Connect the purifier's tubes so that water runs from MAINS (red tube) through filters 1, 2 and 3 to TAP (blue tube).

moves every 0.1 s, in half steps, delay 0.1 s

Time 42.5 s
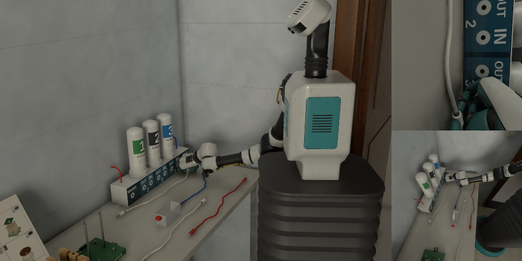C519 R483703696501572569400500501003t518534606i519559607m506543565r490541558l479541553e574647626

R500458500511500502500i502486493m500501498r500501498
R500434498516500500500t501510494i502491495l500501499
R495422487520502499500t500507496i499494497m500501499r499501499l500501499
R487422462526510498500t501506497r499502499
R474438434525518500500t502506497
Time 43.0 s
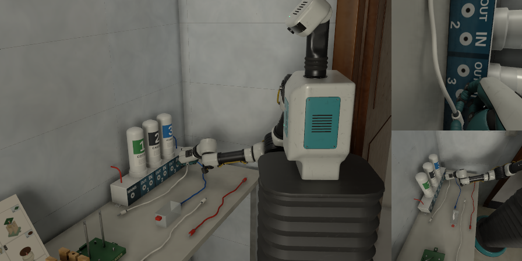C519 R483691696501564577400500501003t517534606i520559608m506545563r490542556l478542551e578646627

R464462406518528500500t502508496i501492496
R456482391510532500500t502510495i502490495
R454496381504536499500t501508496i501492496
R454500381502532500500t501507496i501494497
R456502383500526500500
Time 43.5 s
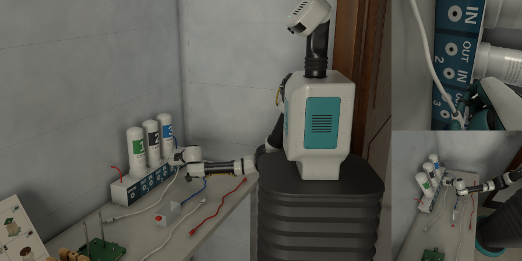C519 R475685673520556580403500525004t518533606i518559608m506545563r490543555l478542551e566653609

R462502398500512500500
R478500433498490500500
R494498475498470500500
R506498501498460500500i501493497
R508498508498458500500
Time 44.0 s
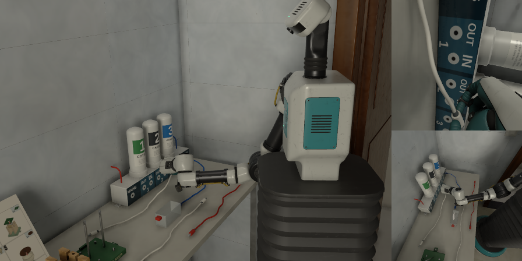C519 R468686657518556581402500522004t518534606i519559608m506545562r490543555l478542551e559654595

R508496508498458500500
R508496508498458500500i500494497
R508496508498460500500
R508496508498460500500
R506496509500460500500
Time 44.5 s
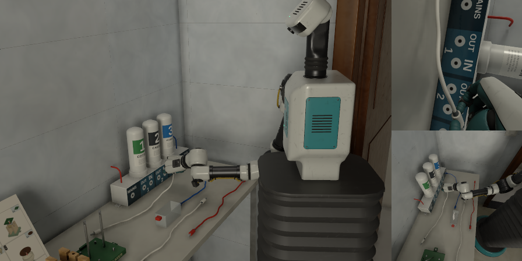C519 R469686659491558581401500489004t518533606i518559608m506545563r490543555l478542551e572656603

R508498508500458498500
R508498508500458498500
R506496509498460499500
R506496509498460500500
R506496509498460500500
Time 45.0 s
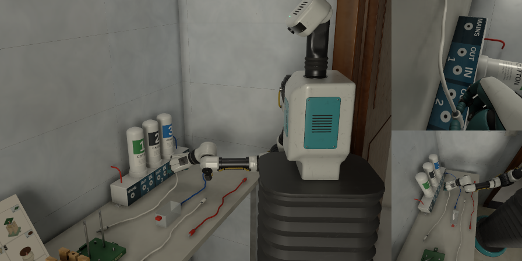C519 R470686661465558573410501457004t518533606i518559608m506545563r490543555l478542551e582654614

R508496508498458500500i502493496
R506498509498460499500i501494497
R506498509498458499500t501508496i502492496
R506500509497460497500t501510495i501491495
R506500509497460497500t501512494i502489494
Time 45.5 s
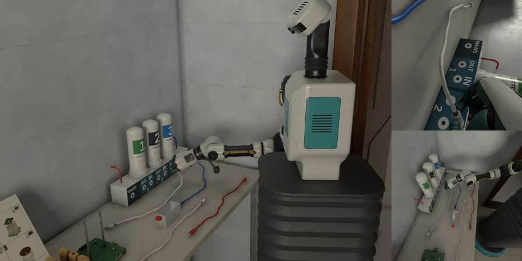C519 R470686663444559558429500430004t518533606i519559608m506545563r490543555l478542551e589646629

R504504507497462495500t501513493i502488494
R500508508494468493500t502515491i503486492
R494512508491474490500t501516491
R487520507488484484500
R483524506488492482500t501514492i503487493
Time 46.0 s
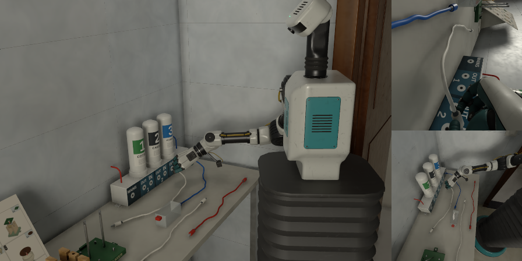C519 R470689666434564540449500414004t519533606i518559607m506545563r490543555l478542551e586636641

R481526506490498482500t501511494i502490495
R481522508492500483500t500507496i500494497
R481518508493500487500
R485512506
R490504502497500497500
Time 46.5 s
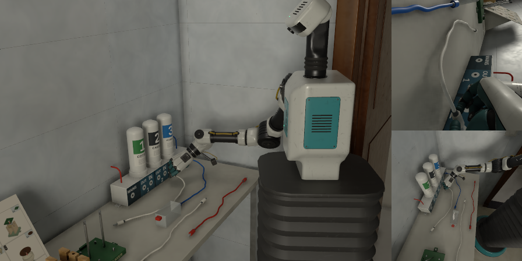C519 R466695668442575533450500413004t518534606i518559608m506545563r490543555l478542551e573637638

hold
hold
hold
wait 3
R503498495
hold
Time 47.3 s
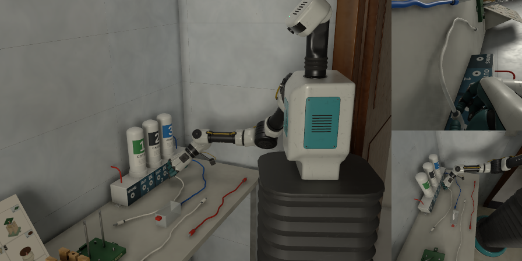C519 R465696668443575532450500413004t518534606i518559608m506545563r490543555l478542551e570637638

hold
hold
R498496499499490496500
R494498501496482493500
R487496505497484495500
R483496506
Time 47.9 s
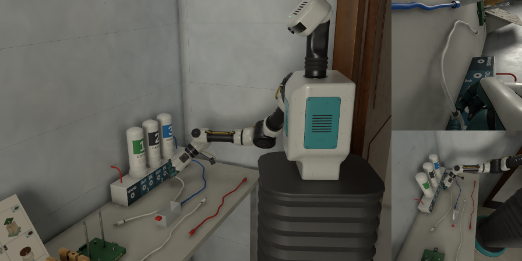C519 R465696668443577529455500411004t518534606i518559608m506545563r490543555l478542551e567636638

R483496506
R488494503
R494494501
R496492501
R494492501i502493496
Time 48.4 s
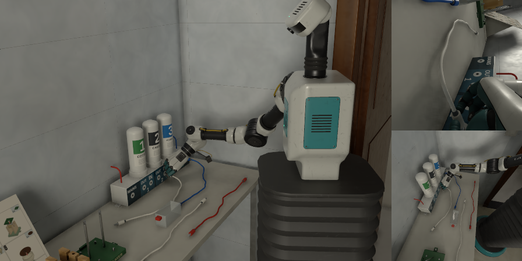C519 R461696669443578526458500409004t519533606i518559608m506545563r490543555l478542551e560634637

R494492501t500509496i502491496
Rt500511494i502490495
Rt500513493i502489494
Rt500514492i502487493
Rt500516491i501486492
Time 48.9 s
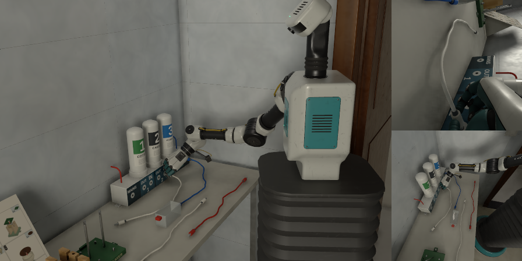C519 R461696670443578526458500409003t519534606i520558607m506545563r490543555l478542551e559634637

hold
hold
R493492497t500518490i500485491
R491492498t500519489i500483490
R488490501t500520488i501483489
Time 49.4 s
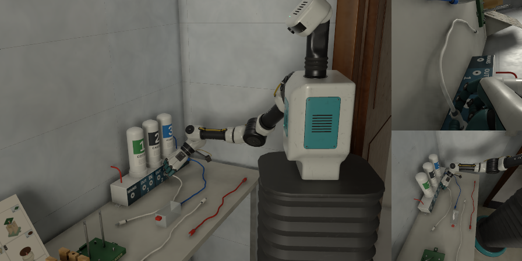C519 R461696670443578526458500409003t520534606i521558607m506545563r490543555l478542551e559634637

R487490505
R487492505
R487490505
hold
hold
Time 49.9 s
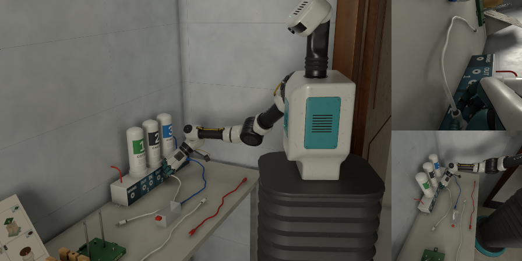C519 R459696671443578526458499409003t520534606i519558607m506545563r490543555l478542551e555632636

hold
R494490501t499510495i501490495
R498492499t499500500i500499500
R500492498t500498500i500502500
Rt500496501i500504500
Rt500496501
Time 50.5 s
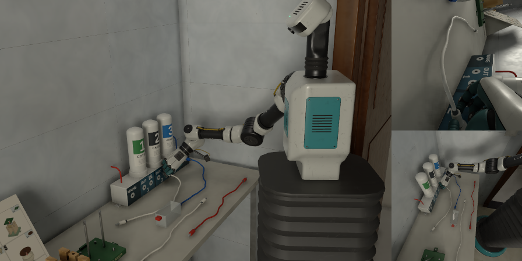C519 R459695671443578526458500409004t521533606i519559608m506545563r490543555l478542551e556633636

R505496495500502500500t500498500
R524500488502510501500t499500499i500502500m500499503r500499502l500499501
R540500485502518501500t498500499i499501500m500499506r501496503l501497503
R535498484t498500500i499501500r500499505l501498506
R518494490500508502500t498500500m500500506r500499504l501499504
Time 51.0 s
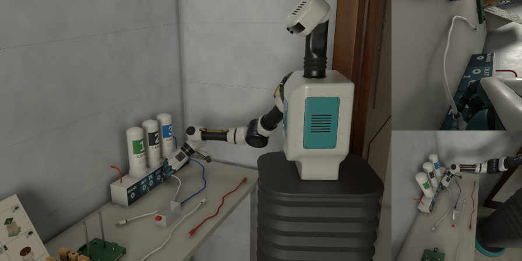C519 R462696669444577530453500412009t520530606i519563607m506544566r490541557l478541552e564636637

R503496495500502502500m500500506r500500506l500500502
R500498498l500500502
Rr500500504
Rm500500501
Rl500500502
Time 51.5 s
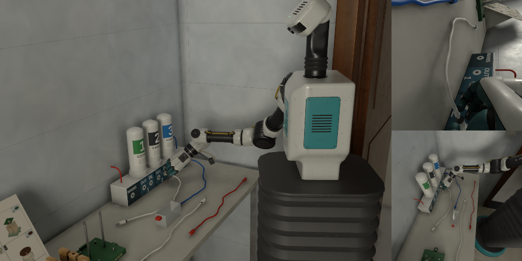C519 R464696669444577532450500413009t518530606i518564607m506544573r490540565l478540557e568637637

Rt500505500i501496500m500500501l501499502
hold
Ri500496500
Ri500496500
Rt500501500
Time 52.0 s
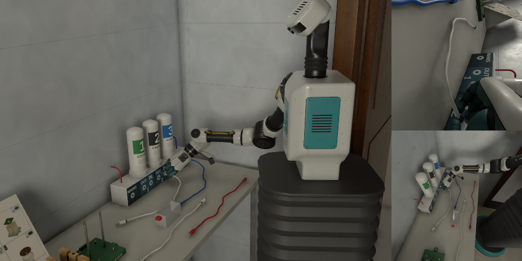C519 R464696669444577532450500413002t518535606i518560607m506544574r490540566l479539559e568637637

Rt500502500
Rt500500499i500498499
Rt501507496i502492496m500500498r500500498l500501499
Rt500502499i501497499m500500499r500500499l500501500
Rt500507497i501492496m500500497r500500498l500500498
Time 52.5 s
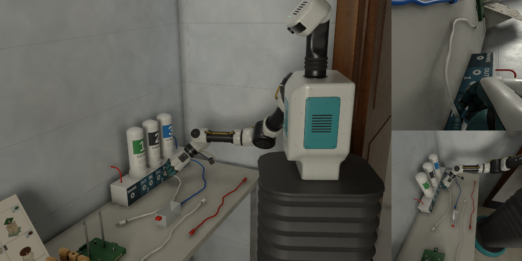C519 R464696669444577532450500413000t518537605i519556607m506544573r490540565l479539559e568637637

Rt500510496i501490495m500500497r500500497l500500497
Rt501509496m500500497
Ri502491495m500500497r500500497l501501498
Rt501507497i502493496m500500497r500500497l501501498
R498494500t500505498i501494497m500500497l501501498
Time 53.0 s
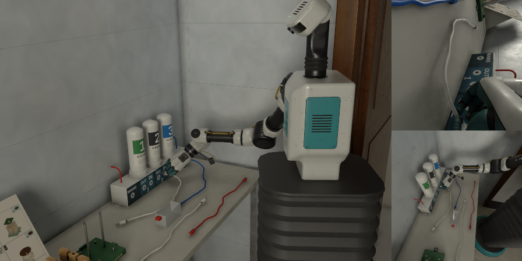C519 R464696669444577532450500413000t518537606i519556608m507544569r490540561l479540555e568637637

Rt500503499i500496498m500500497r500500497l500500498
R496494501t500502499m500500497r500501498l500500498
R492494502i500497499m500500499
R489494505t499501500i500498499m500500501r499501501l500500501
R485490506m500500503r500500502l500500502
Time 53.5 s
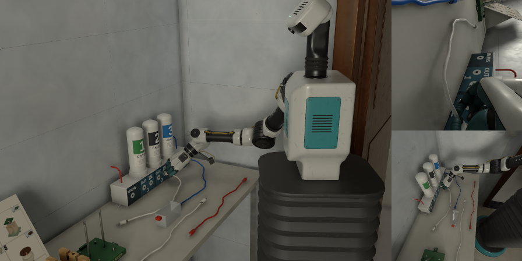C519 R464696669445577532450500413000t518537606i519556608m507544565r490541558l479541553e568637637

R481488508t499501500m500500503r500500503l500499503
R481488508t500502500i501497499
R478486513t500504498i501495498m499500500r500501500l501500500
R476484514t500507497i501493497m500501498r500501498l501501498
R476484514t500508497i501491497m500500497r500500497
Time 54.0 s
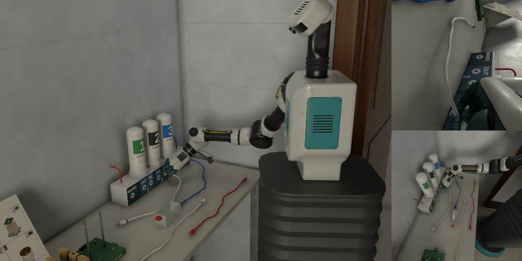C519 R463695669445577531450500413000t519537605i519556607m506544568r490541561l479540555e565636637

R475486514t499510496i501490496m500500497r499501497l500500498
R475488514t500511495i502489495m500500497l500500498
Rr500501498l500501498
R478486513m500501498r500501498
Ri495491497l500501499
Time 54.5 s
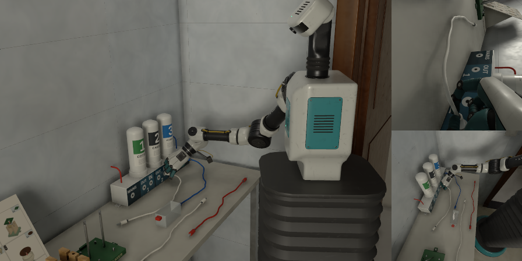C519 R462695670445577531450500413000t522538604i527555606m506544564r490542557l478541552e563635636

hold
Ri495491496
hold
Rt497507497i497491496
R485486506t497506498i497492497
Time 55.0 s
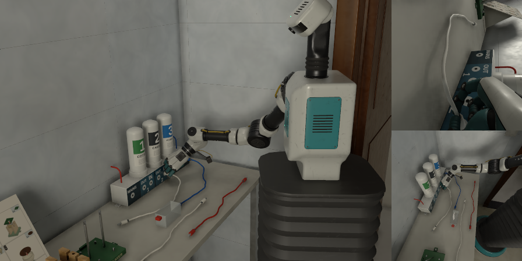C519 R462695670445577531450500413000t521539605i523556607m506545563r490543556l478542551e562636637

R490490502t498505498i498493497
R494492499t498504499
R498494499t499504499i500494498
R503494495t499503499i500495498
R505496495
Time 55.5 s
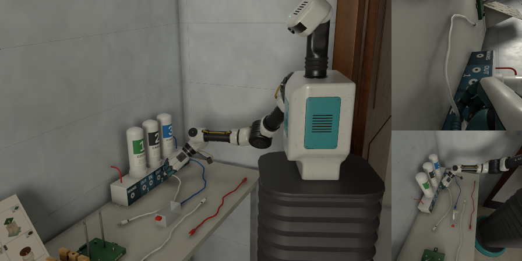C519 R462696670444577532450500413000t518538605i519556608m506545563r490543556l478542551e564636637

R507496494t500502499i501496498m500500501r500500501l500500501
Rt500501499m500499503r500499502l501499502
Rt500501500i500497499m500499504r500499503
Rt500501500i500498499m500499504r500499503l501499503
Rt500501500m500500504r500499503l500499503
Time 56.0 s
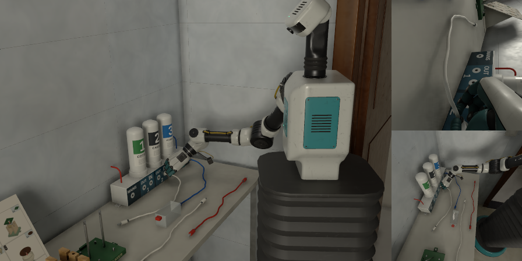C519 R462696669444577532450500413000t518537606i519556608m506544566r490542559l479541553e566636637

Rm500500502l500500502
Rt500500499i500499499m500500502r500500502l500500502
R501496498t500497500i499503499m500499503r500500502l501499502
R500494500t500494501i499506499m500499504r500500502l501498503
Rt500494501i499507499r500500502
R501486498t500496500i499505500m500500502r500500502l500500502
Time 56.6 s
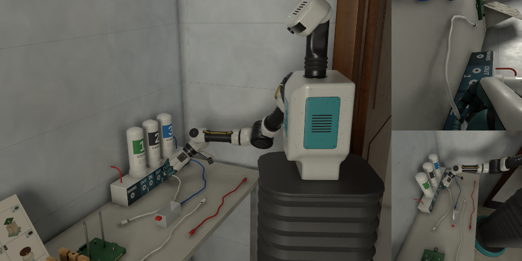C519 R463696670444577532450500413004t518533607i518560608m506543572r490541563l479539558e566636637

R503478495m500501502r500500502
R507464494
R513452493r500499501
R516446490r500499501
R518448488
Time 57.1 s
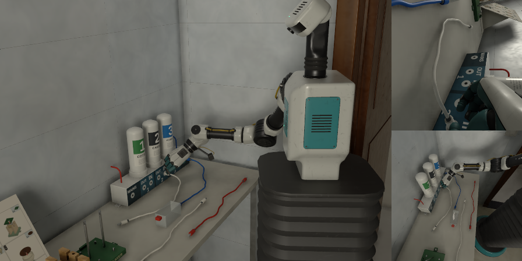C519 R464689669444577532450500413009t518530606i518564608m506544574r490541566l479539559e570636639

R514462489
hold
hold
hold
hold
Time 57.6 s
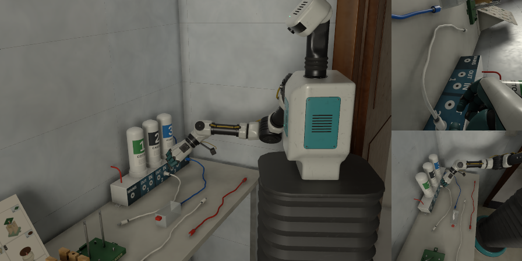C519 R466684668444577532450500413009t518530606i518564608m506544574r490540566l479539559e575634643

R501496496t500498500i500501500
R503496487500494500500
R507494476500488502500
R508494457500476502500
R511492440500466502500
R511490422500456502500
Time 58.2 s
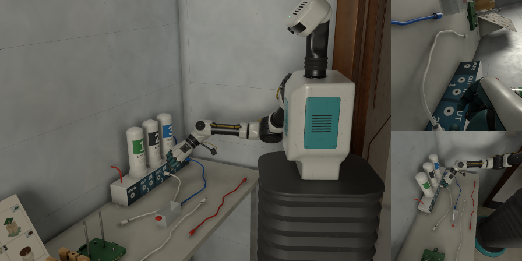C519 R467683664442576528456500410011t518528606i518565608m506544574r490540566l479539559e576633643

R514490410501450504500
R515490406501446504500
R515490406500446502500
R515490406500446502500
R515490404499446502500
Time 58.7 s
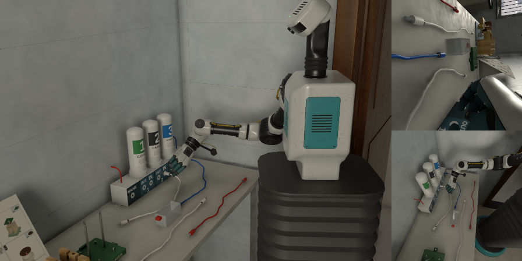C519 R469682643433574504494500400011t518528606i518565608m506544574r490540566l479539559e575635641

R515492406499446502500
R513490407499446502500
R513492407499446502500
R514496409499448502500
R513514423499456502500
